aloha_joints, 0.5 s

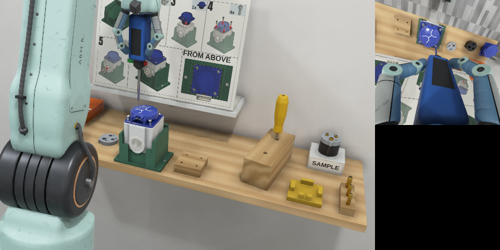R joints -7 1 91 1 78 -69, 412 55 291, -2 4 -100, 25 97 3, 41, tips 0 -27 146, 25 17 146, -25 12 146. Torso joints 205. Base. Camera -482 -350 591, 85 26 -46, 32 -95 6
[-0.114, 0.014, 1.593, 0.023, 1.369, -1.209, 0.29, 0.000, -0.027, 0.146, 0.025, 0.017, 0.146, -0.025, 0.012, 0.146, 0.205, 0.000, 0.000, 0.000]

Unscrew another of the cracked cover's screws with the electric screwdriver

[-0.112, 0.019, 1.586, 0.022, 1.367, -1.210, 0.18, 0.000, -0.001, 0.133, -0.008, -0.004, 0.126, 0.007, -0.004, 0.126, 0.205, 0.000, 0.000, 0.000]
